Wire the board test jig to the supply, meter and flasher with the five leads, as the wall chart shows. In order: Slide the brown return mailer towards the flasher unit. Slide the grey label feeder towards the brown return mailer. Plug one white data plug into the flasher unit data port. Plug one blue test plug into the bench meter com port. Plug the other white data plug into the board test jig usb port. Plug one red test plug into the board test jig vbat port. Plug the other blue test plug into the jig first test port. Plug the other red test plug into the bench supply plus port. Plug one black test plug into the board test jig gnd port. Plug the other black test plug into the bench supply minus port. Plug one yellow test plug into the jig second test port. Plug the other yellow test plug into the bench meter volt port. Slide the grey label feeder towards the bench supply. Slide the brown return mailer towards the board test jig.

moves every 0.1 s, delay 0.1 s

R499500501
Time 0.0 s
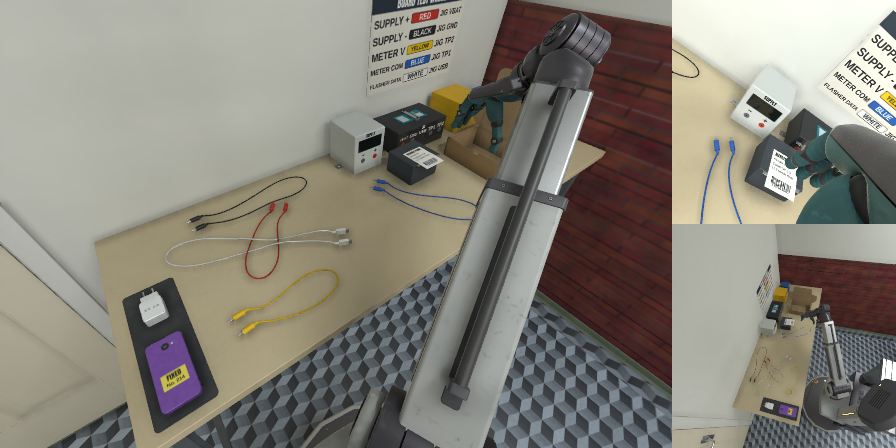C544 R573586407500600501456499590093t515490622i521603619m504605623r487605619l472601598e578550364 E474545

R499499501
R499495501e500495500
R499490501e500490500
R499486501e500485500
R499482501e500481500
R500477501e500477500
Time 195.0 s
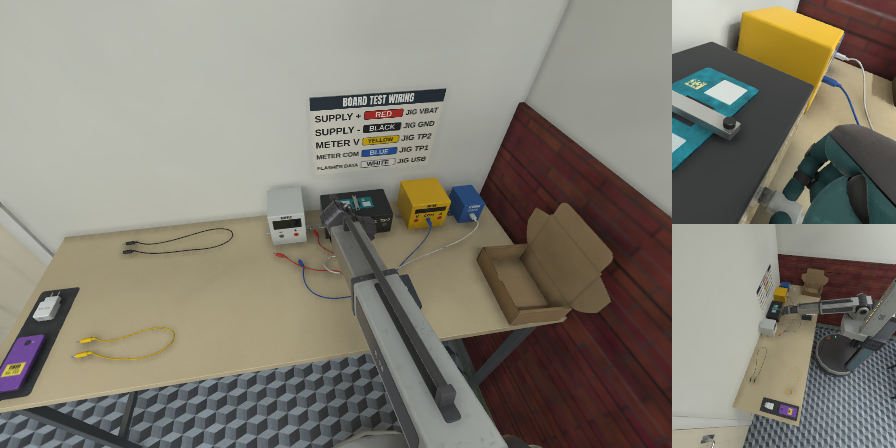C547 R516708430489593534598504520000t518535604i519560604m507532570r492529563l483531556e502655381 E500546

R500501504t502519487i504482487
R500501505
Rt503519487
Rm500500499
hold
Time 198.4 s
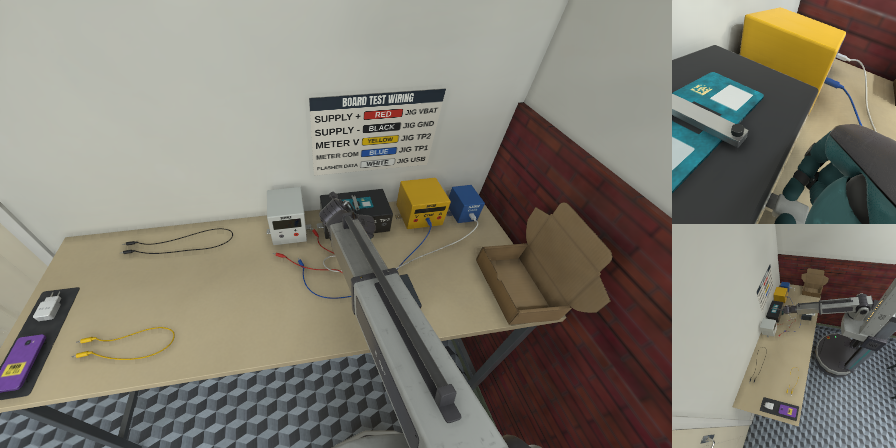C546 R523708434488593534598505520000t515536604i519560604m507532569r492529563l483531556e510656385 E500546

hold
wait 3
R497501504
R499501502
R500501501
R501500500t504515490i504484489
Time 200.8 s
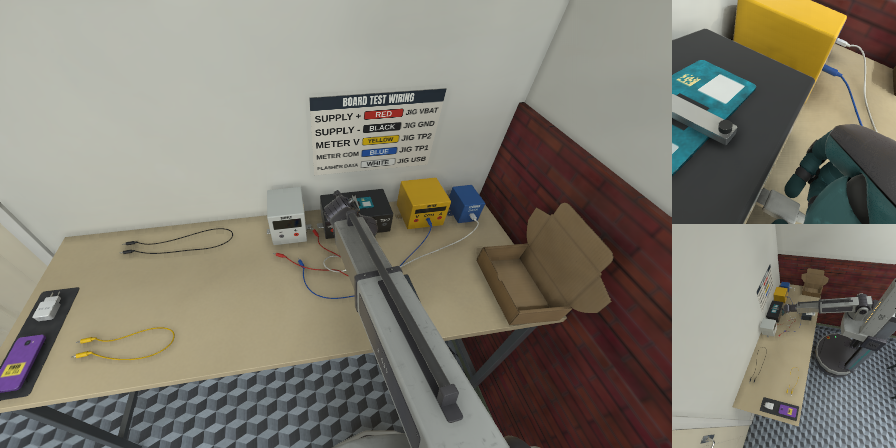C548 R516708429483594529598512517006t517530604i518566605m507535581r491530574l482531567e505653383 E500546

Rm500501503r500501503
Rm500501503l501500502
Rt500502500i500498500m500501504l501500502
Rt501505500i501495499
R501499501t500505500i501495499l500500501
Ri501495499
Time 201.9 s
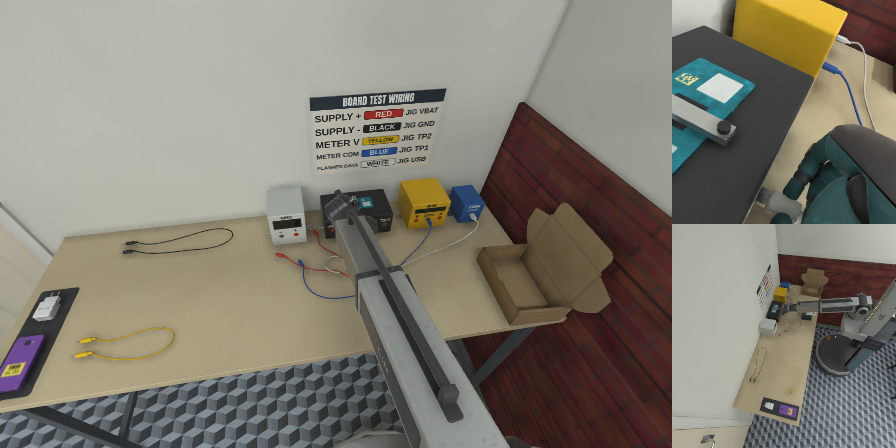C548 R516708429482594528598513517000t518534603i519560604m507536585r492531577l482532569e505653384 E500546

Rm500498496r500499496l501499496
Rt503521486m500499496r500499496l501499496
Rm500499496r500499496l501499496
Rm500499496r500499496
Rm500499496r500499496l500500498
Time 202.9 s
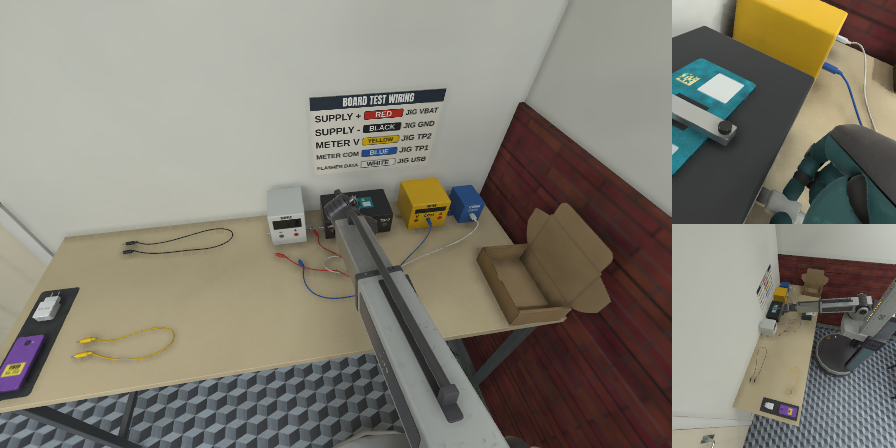C548 R516708429482594528598513517000t518535604i519559603m507532573r492528567l483530558e505653384 E500546

R499500504m500501498r500501498l501501499
R499500505
R499501505
hold
hold
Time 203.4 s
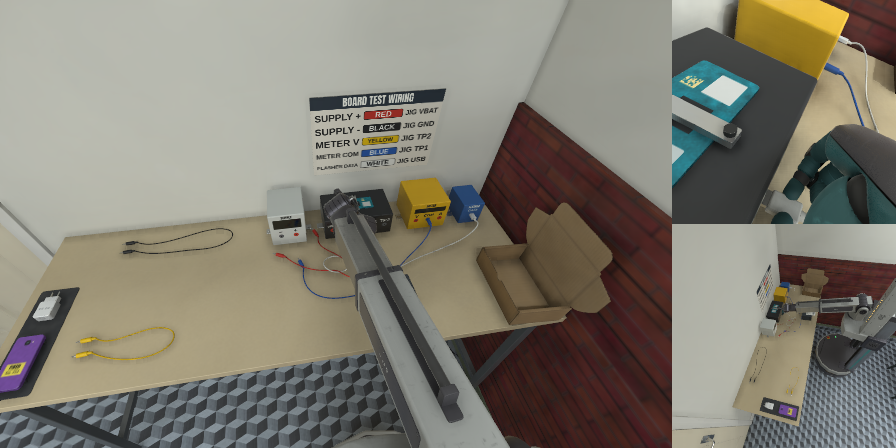C547 R516708430482594528598513516000t517535604i519559603m507533570r492529564l483531556e505653385 E500546

R499501505
R498501506t504522485i505479485r499500498
R498501507
R498502507
R497502507
R497502506499500500500
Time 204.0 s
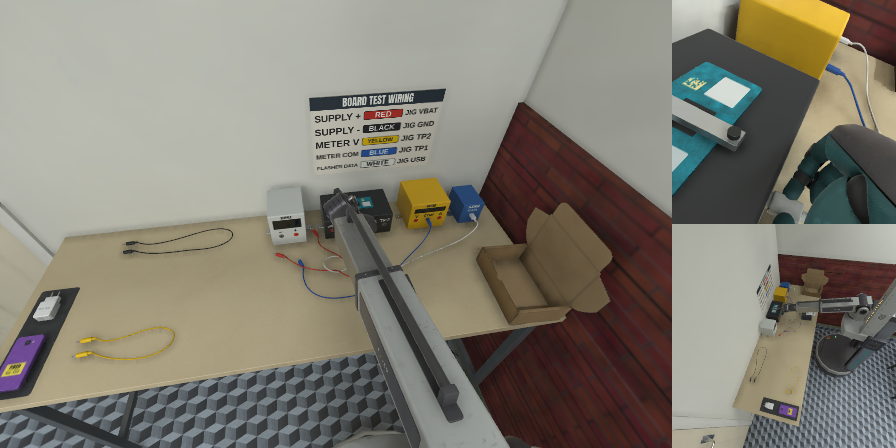C547 R516708431482594528598513516000t516536604i519560604m507533570r492529564l483531556e504653386 E500546

R498501505
hold
hold
hold
R498502506
hold
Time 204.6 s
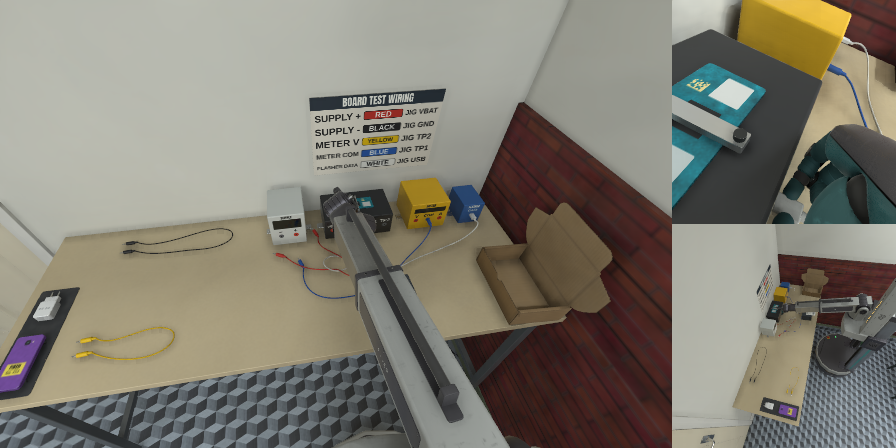C547 R515708432482594528598514516000t516535604i519560604m507533570r492529564l483531556e504653387 E500546

R497502506
R498502506
R499501503
R501501499
R501501498
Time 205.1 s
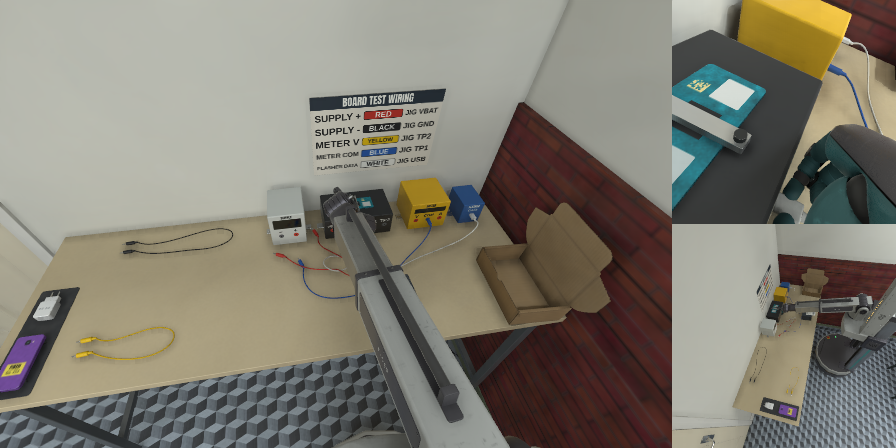C547 R515708432482594528598514516000t516535604i519560604m507533570r492529564l483531556e504653387 E500546

R501501498
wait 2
R501500500
R501500501t502518490i504484489r500500499
Rt500506497i501494497l500500501
Rt501500500i500501500r499500500l499500500
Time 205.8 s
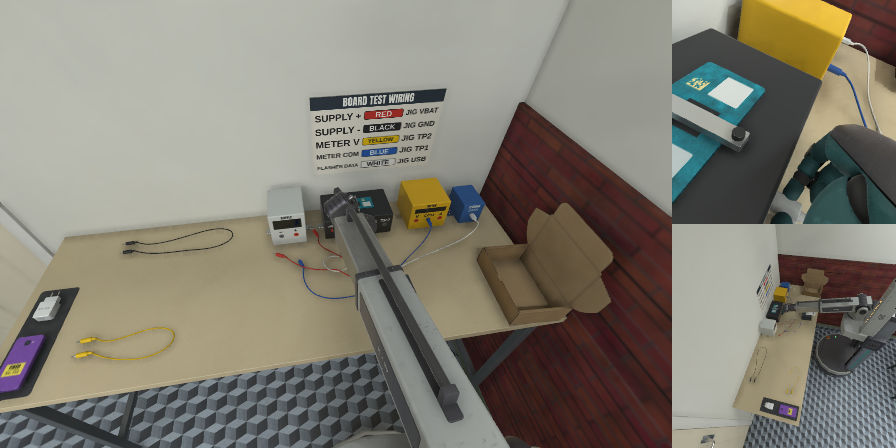C548 R516708431482595528598514516000t517535604i519560604m507533570r492529564l483531556e505653386 E500546

Rt501499500r499500500l501500500
Rr500500499l501500500
Rt500498500i500500499r501500500l501500500
Rt501496501i500502500
Rt500496499i499503500
hold
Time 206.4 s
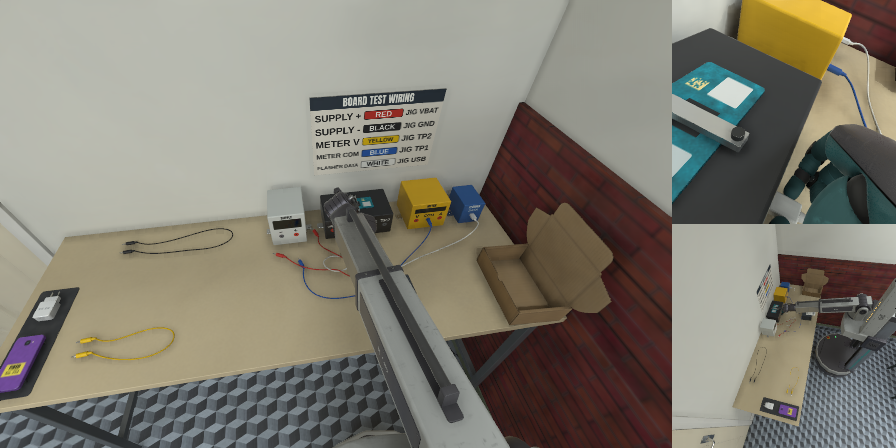C548 R516708431482595527598514516002t518531605i519563604m507533570r493529564l483531556e505653386 E500546

Rt500500499m500501507r499500503l500500502
R501499500i500500501r499499506l500500508
R501493499t500501500m500502508r499501509l500500511
R501487497t500499500i500501501m500500507r500501506l500500506
R502484493501500499500m499501507r500501504l500501507
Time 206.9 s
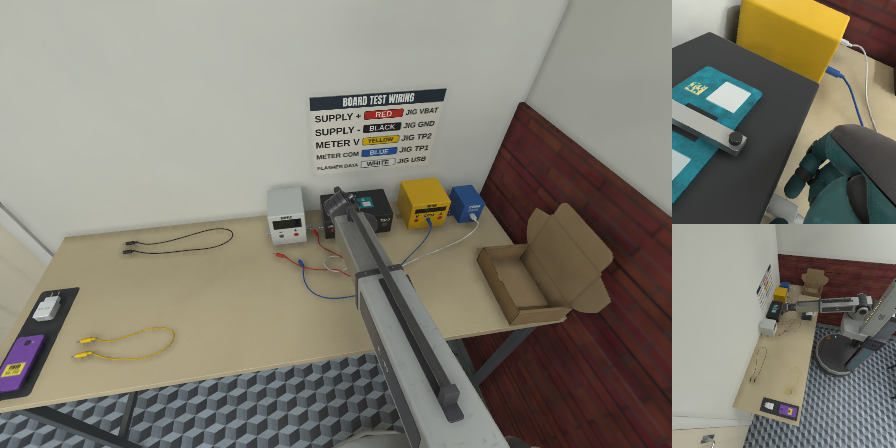C548 R516706431482595528598514516004t518530604i518565605m507534578r492529572l483531564e505651386 E500546

R502483489502500497500m499502507r500501503l500501506
R503483482503500494500
R504485476504500492500r500501502
R503488478503500493500
R502492485502501495500m500501501l500501501
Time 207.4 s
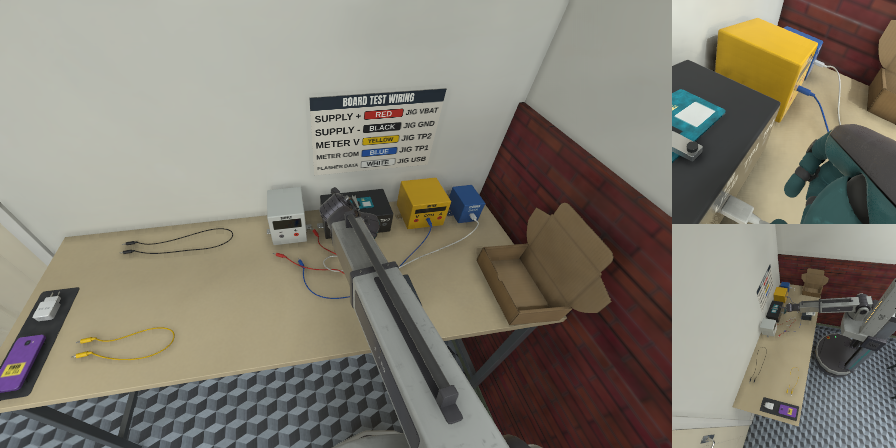C548 R517697422491594532599503517007t518529604i518566605m506536586r492531578l482532570e503646375 E500546

R502496493
hold
R501501501500500500500
hold
R499500500
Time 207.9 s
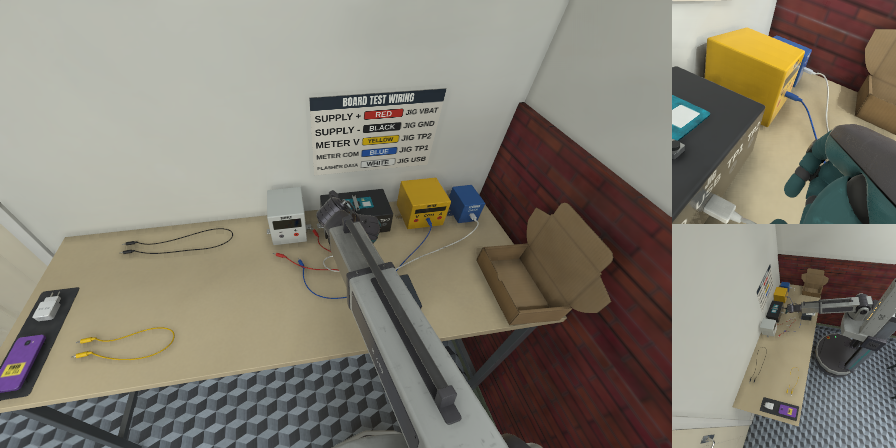C548 R518696419495594534599500516007t518529604i518566605m506537587r492531578l482532570e502645371 E500546

R493502497500498500500
R484504493500496500500
R471506488500494500500
R461507484500493500500
R453507481500491500500
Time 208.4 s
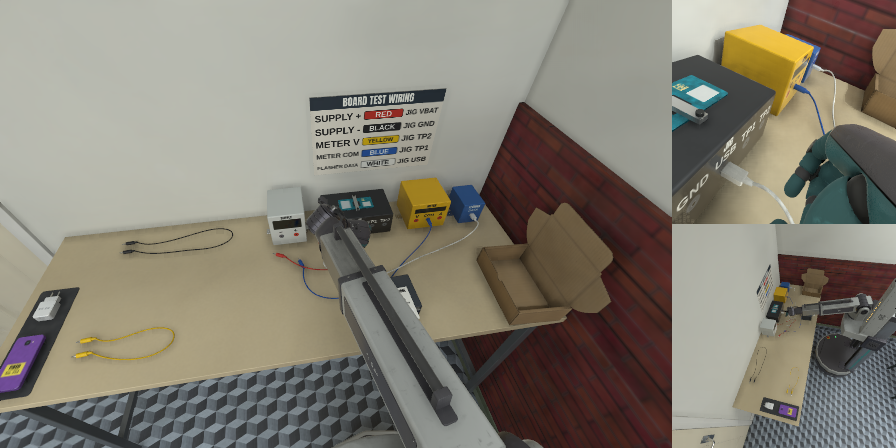C548 R508698415493594534597500523007t518529604i518566605m506537587r492531578l482532570e496647367 E500546

R449507479499490501500
R448508478499490501500
R450510478500490501500
R455514481500491501500
R461516484499492500500
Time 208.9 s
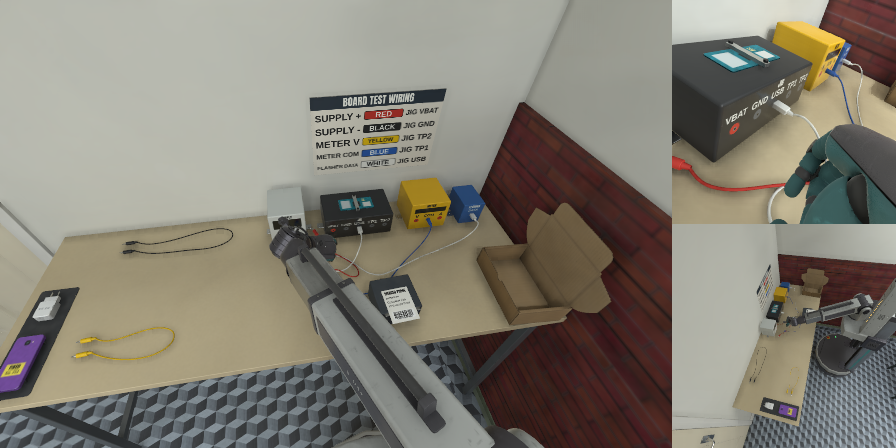C547 R483702404487594532592499538007t518529604i518566605m506537587r492531578l482532570e478650353 E500546

R472514489499494500500
R483510494500497501500
R493506497
hold
hold
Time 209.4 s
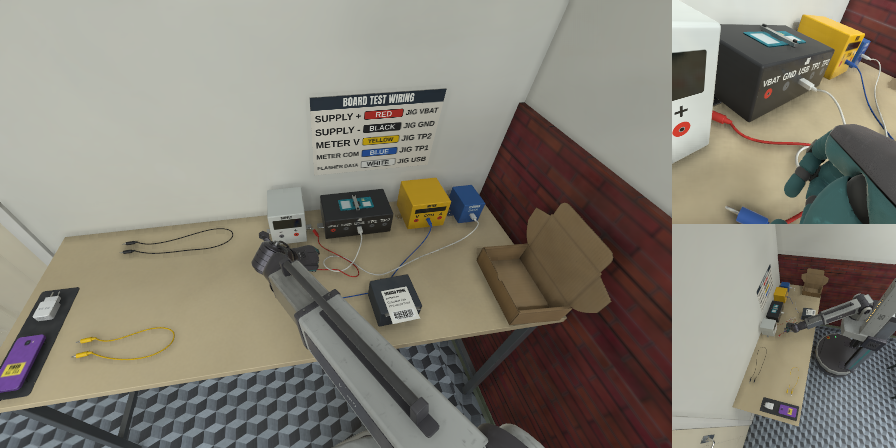C547 R469708398485594531589499546007t518529604i518566605m506537587r492531578l482532570e468656348 E500546

hold
R499500503499496500500
R496500505500492500500
R493499507500488500500
R490500509500484500500
R486500513500479501500
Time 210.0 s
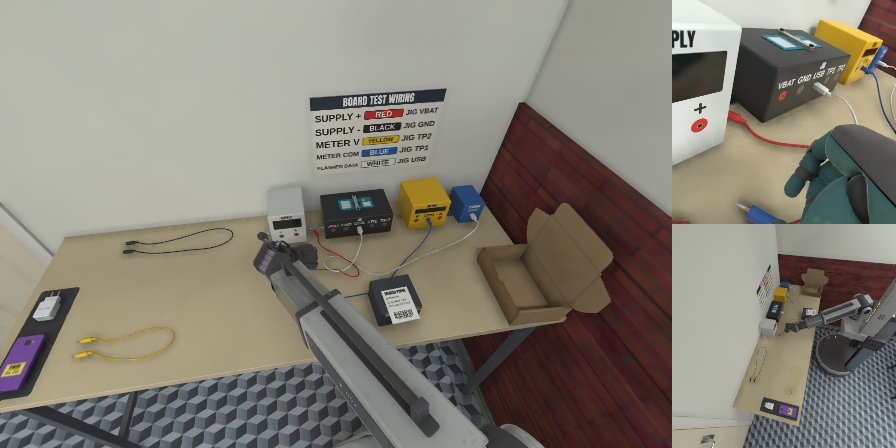C547 R467708399482594529585500553007t518529604i518566605m506537587r492531578l482532570e469656348 E500546

R484500515500474501500
R483500515500473501500
R483500515500474501500
R486499513500477501500
R489499510500482501500
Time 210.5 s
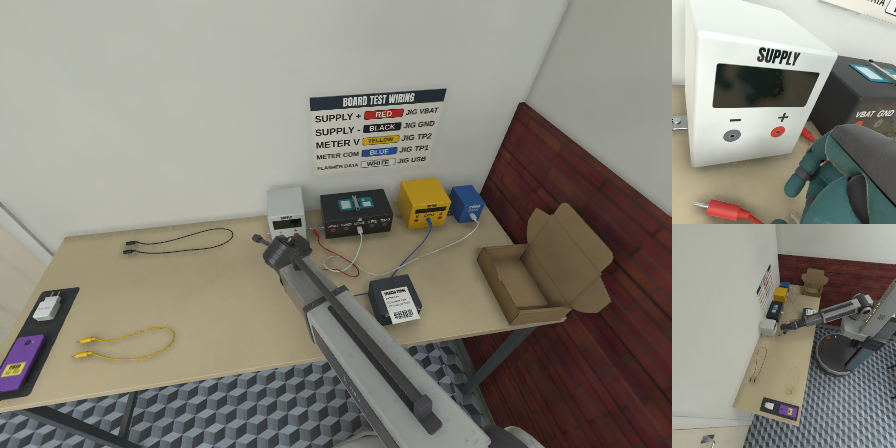C547 R457708406471594517551500586007t518529604i518566605m506537587r492531578l482532570e474656352 E500546

R493499507500487501500
R496500505500492500500
R498500503501496500500
hold
R501500500500500501500
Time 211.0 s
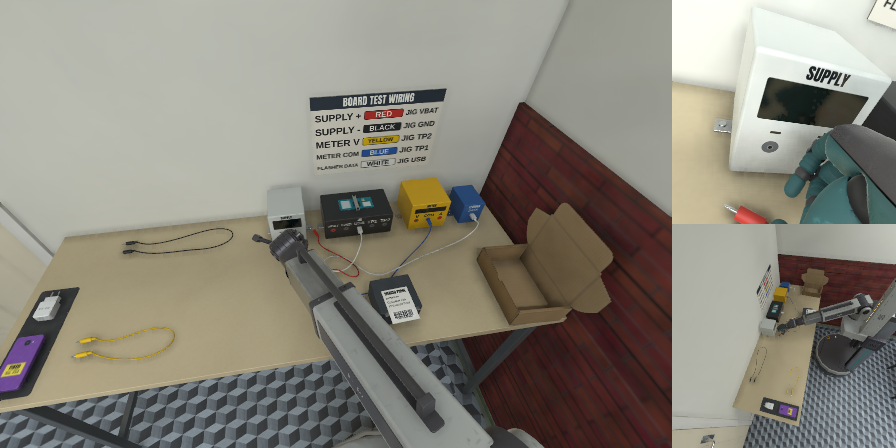C548 R453708409468594511531499595007t518529604i518566605m506537587r492531578l482532570e476656356 E500546

hold
hold
R494508504
R489515506t500501500i500499500
R490517505
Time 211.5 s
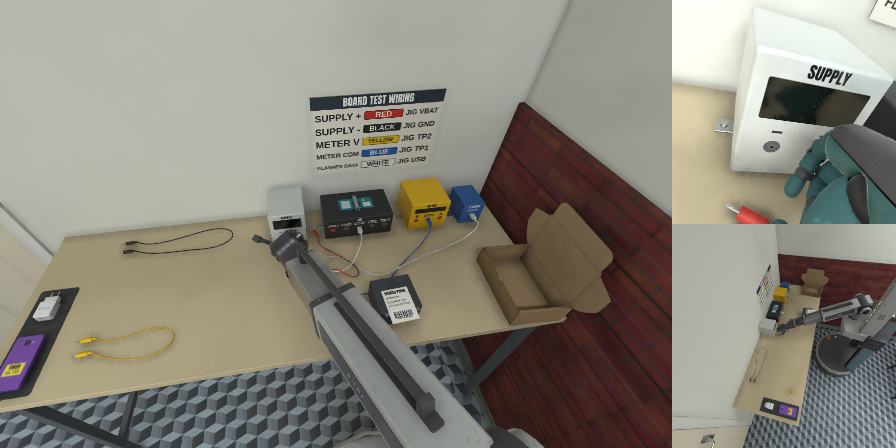C547 R453709409467594511531500595007t518529604i518566605m506537587r492531578l482532570e476657356 E500546

R494516503500501500500
R498515502
R500513501
R501508501
Rt500501500i500499500
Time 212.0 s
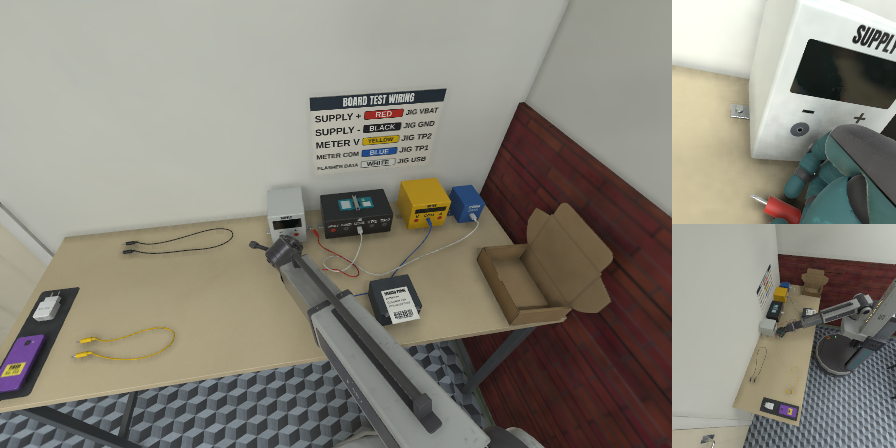C547 R448718411467594511532500595006t518530604i518565604m506537587r492531578l482532570e472664358 E500546

Rt499504500i500496500
hold
Rt499504501i500497501
Ri500497500
Ri500497500
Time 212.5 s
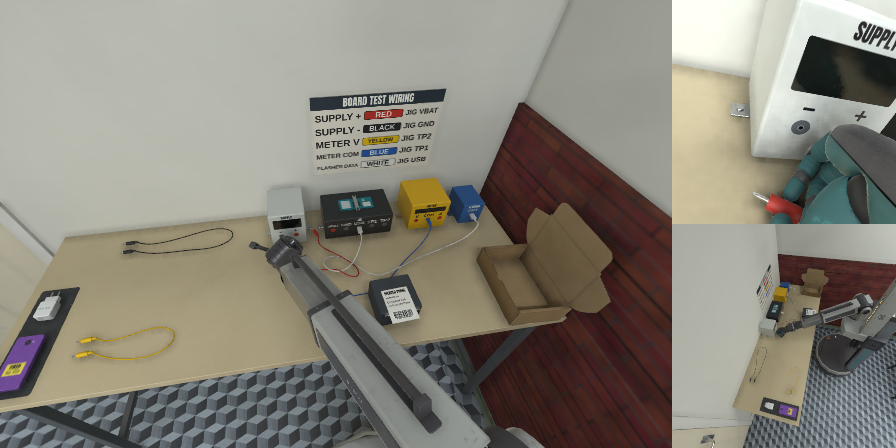C547 R448718411467594511532500595000t519533602i519560603m506537587r492531578l482532570e472664359 E500546

Rt499499501i500501501
Rt499500500i500499500m500499499r500500498
Rt499502500i500498499m500498496r500499496l501499496
hold
Rt499502501i500497500m500498496r500499496l502499496
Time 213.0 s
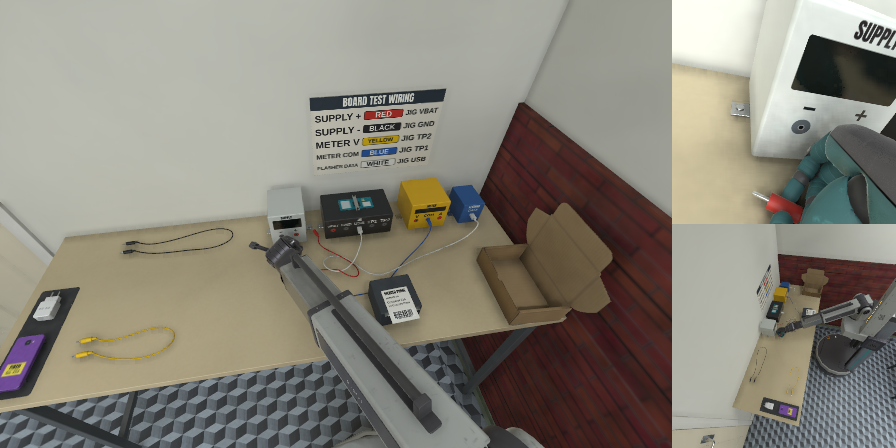C547 R448718411467594511532500595000t519534602i519559603m506536586r492531578l482532570e472664359 E500546

Rm500498496r500499496l501499496
Rm500498496r500499496l501499496
Rt499501500m500499496r500499496l501500497
Rm500499496r500499496l501500497
R501503501t499503499i501495498m500499496r500499496
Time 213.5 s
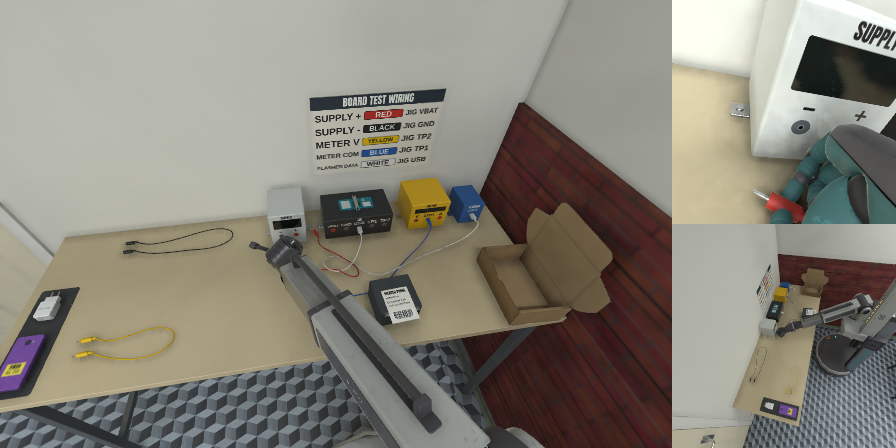C547 R448718411467594511532500595000t519536603i519559603m506533579r492529571l483530562e472664359 E500546

R501499501t500507497i502491496m500500497r500500497
R501494501t500511494i503487492m500500497r500500497l500501499
R501489501t500512493m500500497r500500497l500501498
R502486500t501510494i502490494m500500496r500500496
R504487499500501500500t500506496i501494497l500500498
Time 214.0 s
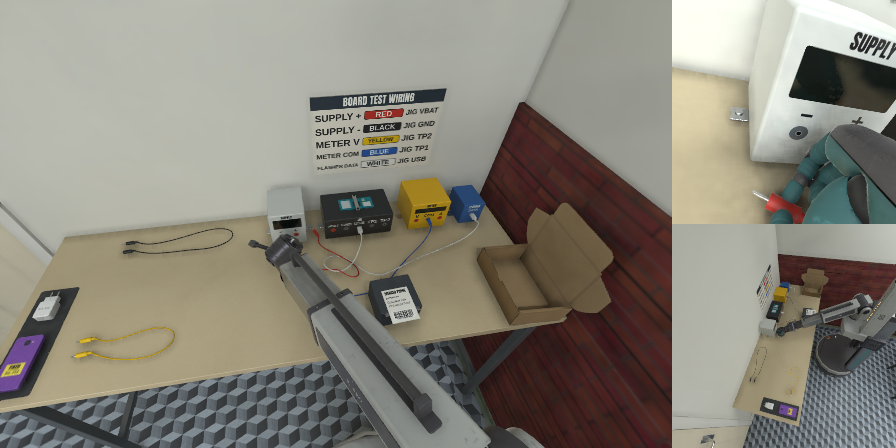C548 R448716411468594511532500595000t518537604i519557603m507533574r492529568l483531559e472662358 E500546

R505488496500504500500m500500497r500500497
R510489491500508500500
R516490484499513499500t501507496
R522489477499519499500t501507495
R527487471499523498500t501509494i502492496
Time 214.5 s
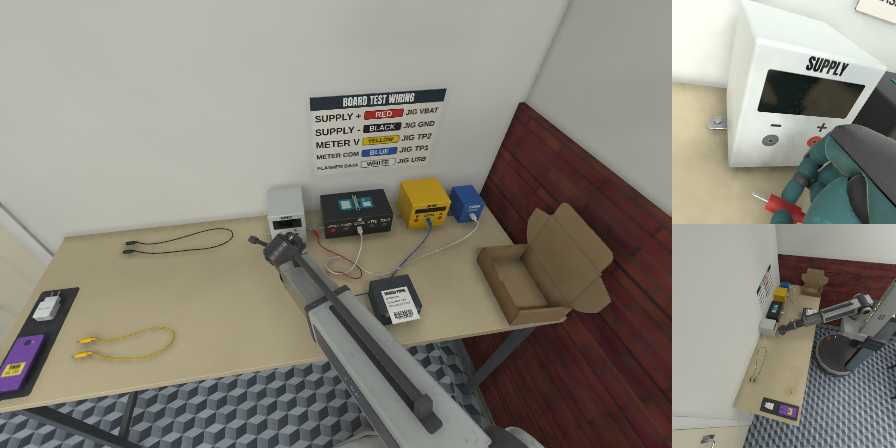C548 R452710408469594514540500592000t518537604i519557603m507532570r492528564l483531557e473656353 E500546

R534485466499528498500t501510493i502491495
R541485464499532498500t501512492i502489494
R548488469498533498500t502513491i502488493
R553492477497533498500t502515490i502487492
R554496491497531498500
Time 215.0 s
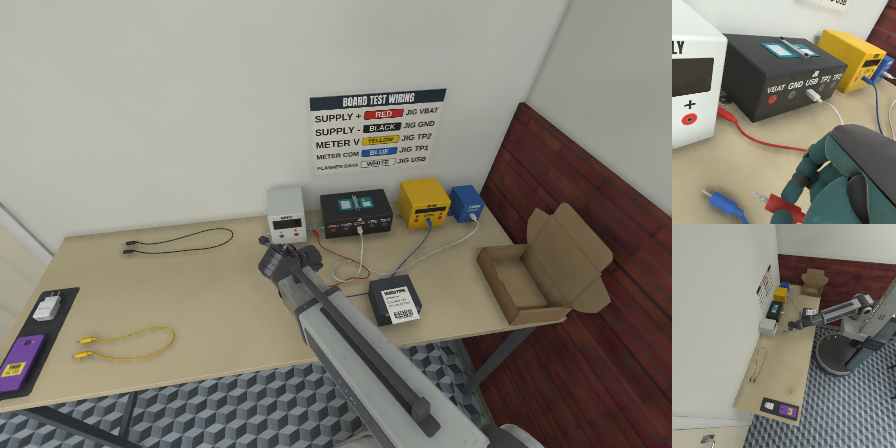C547 R473702390482595526583500557000t518537604i519557603m507532570r492528564l483531556e476649339 E500546

R550498506498528498500
R539498525498521499500
R527497538498513499500
R516497537499507499500
R508498526500504499500
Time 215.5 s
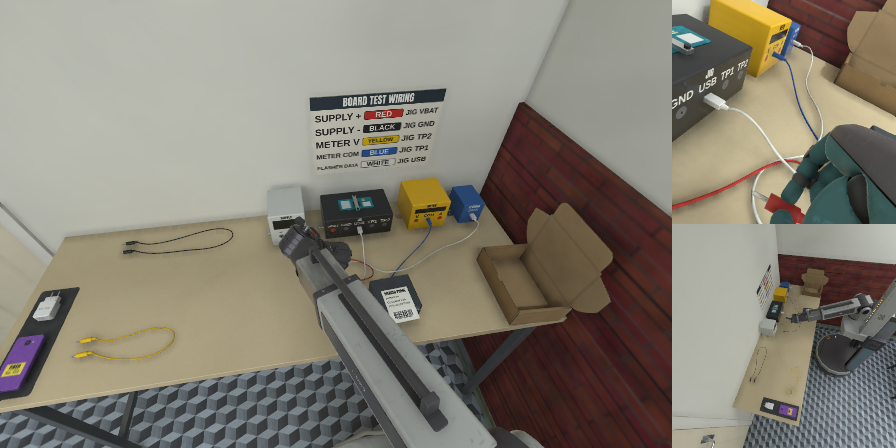C547 R496700396495596527599500516000t518537604i519557603m507532570r492528564l483531556e484647353 E500546

R503499513
R502500505t502513490i502490494r499501498
R502500501t501509493i501494497
Rt501507495i501495498
Ri500495498r500500499
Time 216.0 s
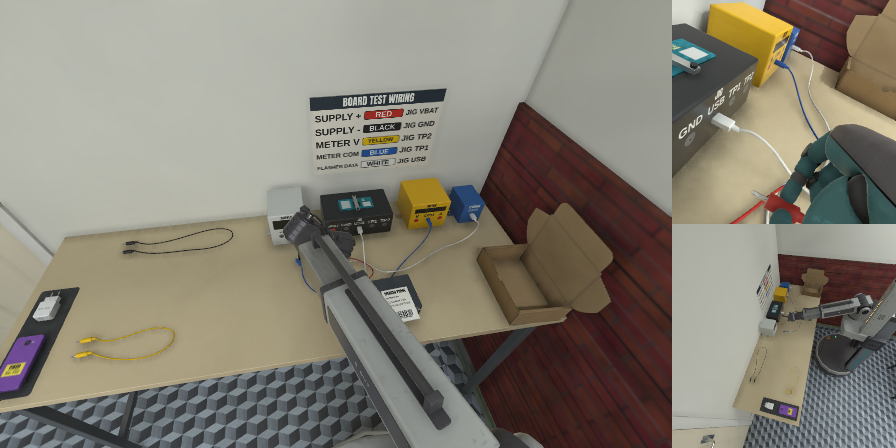C548 R498699403497596528599500513000t519537604i520557603m507532570r492529564l483531556e484647361 E500546

Ri501494497
hold
R500503503t501510493i502491494l501500501
R499508508500499500500i502490494
R499513514500498501500i501490494
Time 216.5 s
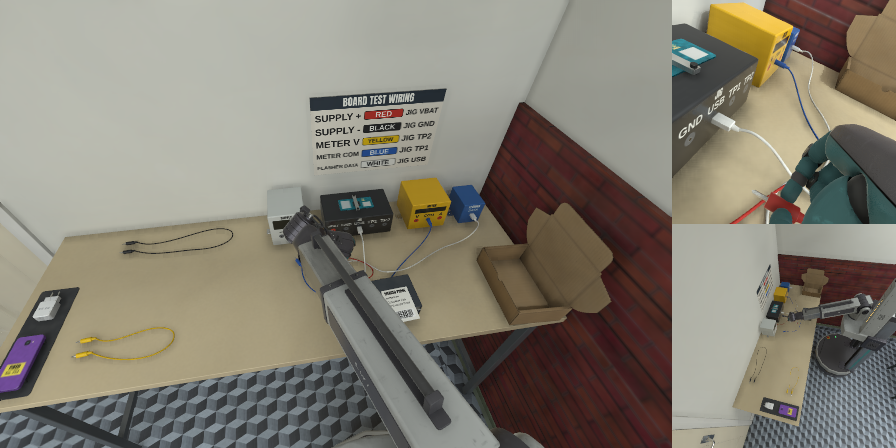C547 R498699403497596528599499513000t519537604i519558604m507532570r492529564l483531556e484648361 E500546

R498517520500497501500
R497516521t501512492i500490494
R497511519500498500500i501490494
R498506517t501511492
R499503515i498491495
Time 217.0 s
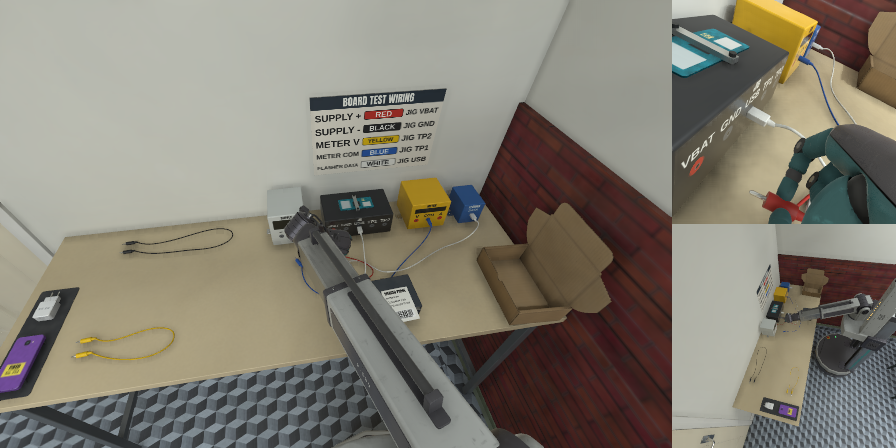C548 R496707412495596527599500516000t519537604i523557604m507532570r492529564l483531556e483654369 E500546

R499501510
R500500505
hold
hold
hold
